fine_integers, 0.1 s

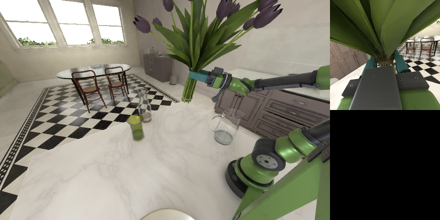R 362 16 1344, 87 47 16, 48 -88 1, 50. Camera 49 443 1481, 64 -53 -55, -64 -77 0
36218,1586,134449,-17655,-4639,-20833,5019

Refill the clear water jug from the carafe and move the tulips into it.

32687,-2658,134667,-17391,-4764,-20570,4229
